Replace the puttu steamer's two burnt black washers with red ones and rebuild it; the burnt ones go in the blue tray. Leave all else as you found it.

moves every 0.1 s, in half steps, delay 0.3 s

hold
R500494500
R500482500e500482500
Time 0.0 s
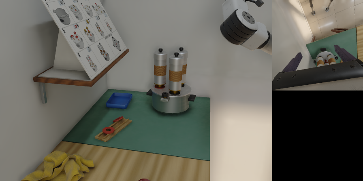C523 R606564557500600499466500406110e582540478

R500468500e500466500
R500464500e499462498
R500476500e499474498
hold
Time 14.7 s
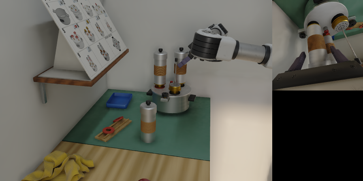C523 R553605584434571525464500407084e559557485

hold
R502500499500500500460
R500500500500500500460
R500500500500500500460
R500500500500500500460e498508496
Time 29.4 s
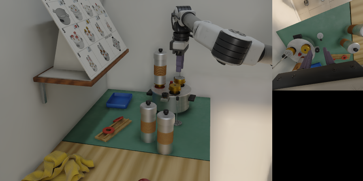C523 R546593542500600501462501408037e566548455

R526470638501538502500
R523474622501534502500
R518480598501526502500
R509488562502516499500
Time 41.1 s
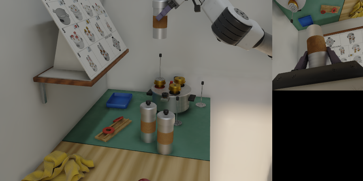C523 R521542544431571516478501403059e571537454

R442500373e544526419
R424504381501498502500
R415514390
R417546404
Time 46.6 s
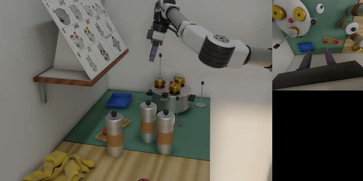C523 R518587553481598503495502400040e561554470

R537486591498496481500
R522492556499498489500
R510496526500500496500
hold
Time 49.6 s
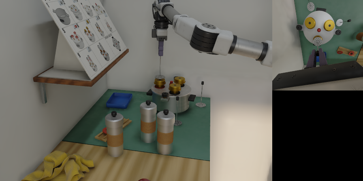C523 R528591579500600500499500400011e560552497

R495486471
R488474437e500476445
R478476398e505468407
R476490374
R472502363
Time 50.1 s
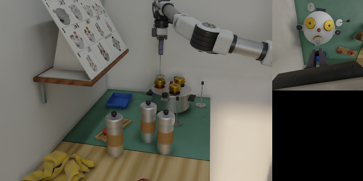C523 R527589575500600500499500400011e560550492

R472514363
R475546377497500499500
R480580401
R487612440
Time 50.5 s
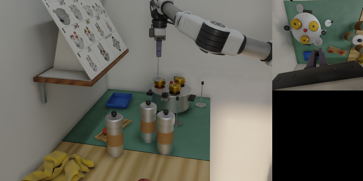C523 R522588547500600501499501400011e562549468

R493630472
R499630494
R500616500
R500590500
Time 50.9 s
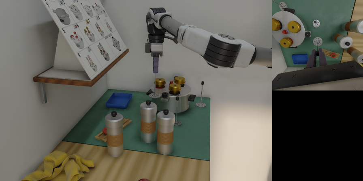C523 R519605533500600500499500400011e564559455

R500568500
R500542500
R500524500
R500510500
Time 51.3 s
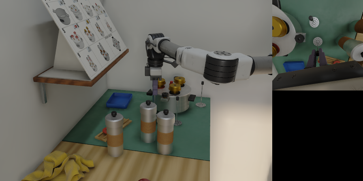C523 R519627533500600500499500400011e563569454

hold
hold
R500502500500500500526
hold
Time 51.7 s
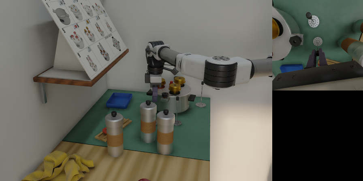C523 R519631533500600500499500400011e563571454

hold
hold
hold
hold
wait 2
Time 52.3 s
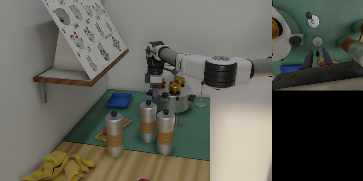C523 R519632533500600500499500400037e563571454

R500486500
R500460500
R509434514500510500500
R523422535500526500500
R543428562500546500529
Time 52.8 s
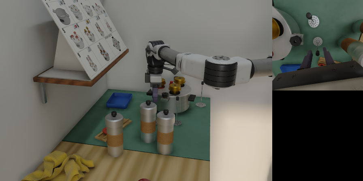C523 R519628533500600500499500400037e563569454

R556444582500560500500
R564464593500568500500
R570482600500570500500
R571496603500570500500
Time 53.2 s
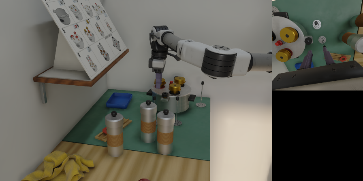C523 R526614543500600500471500404039e562562461

R572502605500570500500
R571502603500570500500
R570504600500568500500
R558510585501558502500
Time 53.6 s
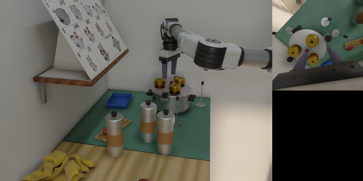C523 R540612564500600500429500429066e559561477

R543522562501544502500
R523522535500526500500
R510512515502512499500
R502502504
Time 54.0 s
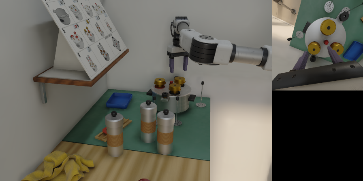C523 R552614582500600500407500464066e558562492

hold
hold
R500520500500512500500
R499538498500524500500
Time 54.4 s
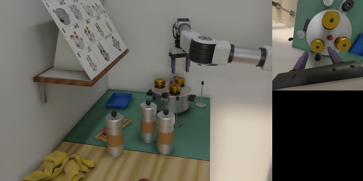C523 R553616583500600500405500469066e558563494

R499548498500522500500
R500542500500512500500
R500536500
R500524500
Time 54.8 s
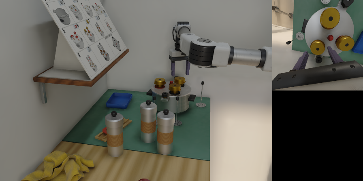C523 R553622583500600500402500480066e558566493

R500514500
hold
hold
R500498500500500500460
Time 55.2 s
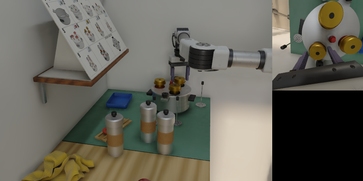C523 R553627583500600500402500482066e558569493

R500500500500500500460
R500500500500500500460
R500500500500500500460
R500500500500500500490
R500500500500500500490
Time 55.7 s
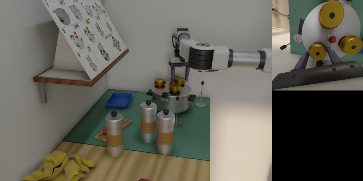C523 R553628583500600500402500482053e558569493

R500500500500500500490
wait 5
R500500500500484500500
R500500500500466500500
R500500500500444500500e500504500
R500500500499426498500
R500500500499402498500
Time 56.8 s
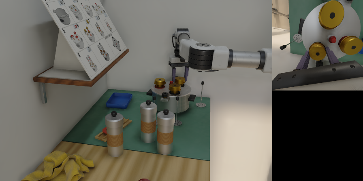C523 R553627583500600500403500476052e558569493

R500500500499384498500
R500500500501374497500e499502498
R500500500501372497500
R500500500501372497500
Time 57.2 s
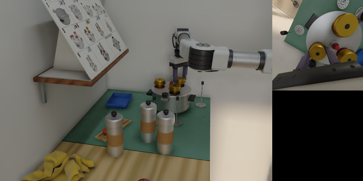C523 R553627583500600500432500427052e558569494

R500500500501372497500
R500500500501372497500
R500500500502372499500
R499500498502370499500
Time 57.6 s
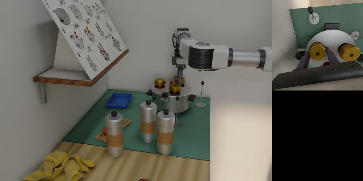C523 R553627583500600499514499401052e558568494

R499500498502370499500e500502496
R499500498502372499500
R499500498501372497500
R500500500501372497500
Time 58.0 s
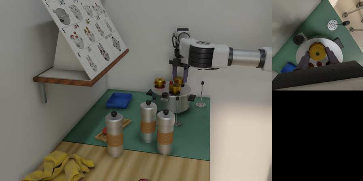C523 R553627583500600500586500450052e558568494

R502500499501372497500e499502498
R502500499501372497500
R502500499501370497500
R502500499503370496500
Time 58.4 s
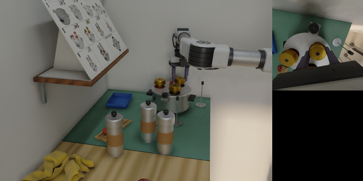C523 R553627583499600500593501536052e558567494

R502500499503372496500
R502500499503372496500
R502500499503372496500
R502500499504372498500
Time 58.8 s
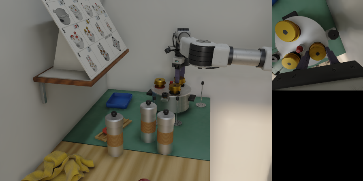C523 R553627583499600499530501596052e558566494

R502500499502372499500e500498496
R502500499502372499500
R500500500502380499510
R500500500502420499509
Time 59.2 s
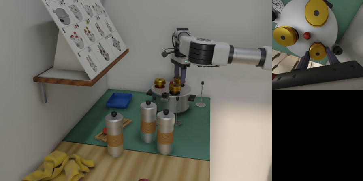C523 R553627583500600499444501583052e558565494

hold
hold
hold
R500498500500500500500
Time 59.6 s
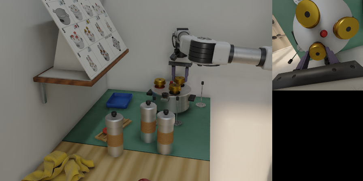C523 R553627583500600500404500529052e558564494

R500500500500508500500
R500500500500550500500
R500500500501596502500
R500500500501622502500
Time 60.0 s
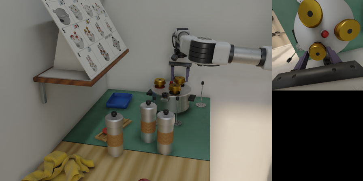C523 R553627583500600500405500530061e558564494

R500500500501628502500
R500500500499628503500e499514503
R500500500499628503500
R502500499500628500500
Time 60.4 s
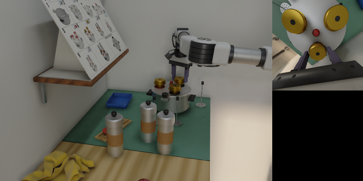C523 R553627583500600500441500581061e558565493

R500500500500628500500
R500500500501628502500
R500500500501630502500
R500500500501630502500
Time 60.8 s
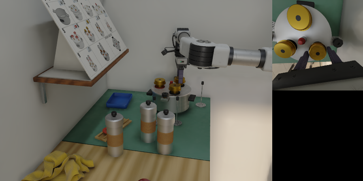C523 R553627583500600500537500593061e558567493

R500500500499628503500
R500500500499628503500
R500500500498628501500
R500500500500628500500
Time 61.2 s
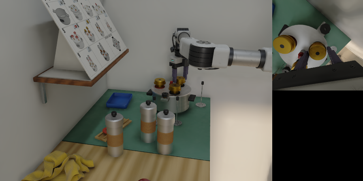C523 R553627583500600500592500538061e558567493

R500500500500628500500
R500500500501628502500
R500500500501628502500
R500500500499628503500e500508500
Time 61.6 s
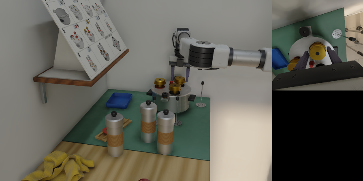C523 R554627583500600500588500452061e558568493

R500500500498628501500
R500500500498630501500
R498498501500630500500
R500500500501628502500
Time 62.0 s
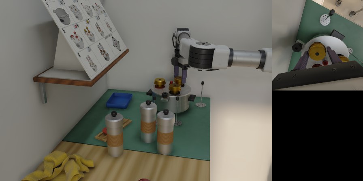C523 R554627583499600500517500401061e558569493

R500500500501620502500
R500500500501578502500
R500500500500532500500
hold
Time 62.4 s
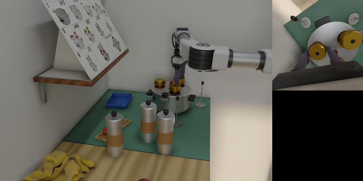C523 R553627583500600500434500425061e558569493

hold
R500500500498500501460
R500500500500500500460
R500500500500500500460
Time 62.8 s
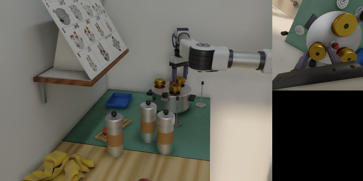C523 R553627583500600500418501443061e558569493

R500500500500500500460
R500500500500500500490
R500500500500500500490
R500500500500492500490
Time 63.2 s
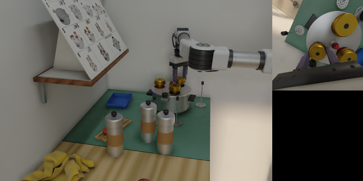C523 R553627583500600500417500443052e558569493

R500500500500450500500
R500500500500404500500
R500500500499376498500e500500500
R500500500499372498500
R500500500501372497500
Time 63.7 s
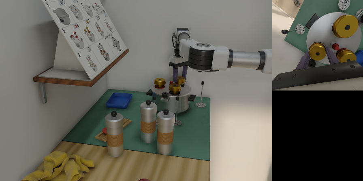C523 R553627583500600500440500420052e558569493

R500500500501372497500
R500500500501372497500
R500500500501370497500e500502500
R499500498501370497500
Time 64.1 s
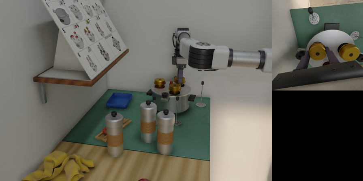C523 R553627583499600500514500401052e558568494

R499500498501372497500
R499500498501372497500
R499500498501372497500e499504498
R501500497501372497500
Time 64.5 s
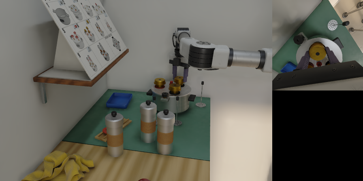C523 R553627583500600500586500450052e558567494

R502500499501372497500
R502500499501370497500
R502500499501370497500
R502500499503372496500
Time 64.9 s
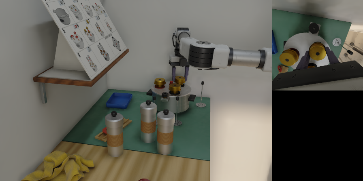C523 R553627583499600500593501536052e558567494

R502500499503372496500
R502500499503372496500e499504494
R502500499504372498500
R502500499504372498500
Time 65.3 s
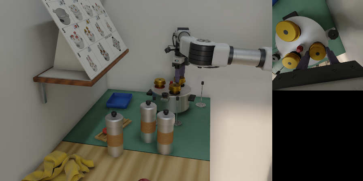C523 R553627583499600499530501595052e558565494

R502500499504372498500
R502500499504370498500
R500500500502378499510
R500500500502422499509
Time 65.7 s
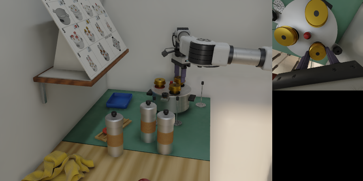C523 R553627583500600499444501583052e558564494

R500500500502468499500
hold
R500500500500508500500
R500500500501550502500
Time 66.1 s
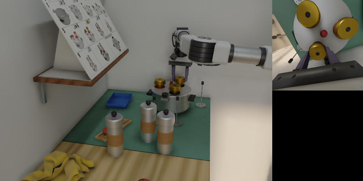C523 R553626583500600500404500529062e558563493

R500500500501596502500
R500500500501624502500e499512503
R500500500499628503500
R500500500499628503500
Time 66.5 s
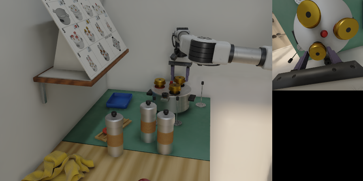C523 R553626583500600500412500548061e558564493

R500500500501628502500
R500500500500628500500
R500500500498628501500
R500500500499630503500
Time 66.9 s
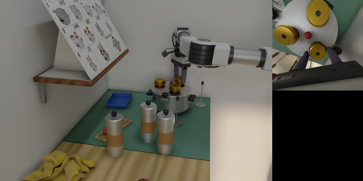C523 R553626583500600500482500598061e558565493

R500500500501630502500
R500500500501628502500
R500500500500628500500
R500500500500628500500
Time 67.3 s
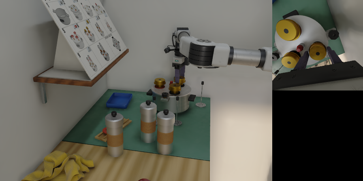C523 R553627583500600500567500575061e558566493

R500500500500628500500e499514498
R500500500501628502500
R500500500501628502500
R500500500499628503500
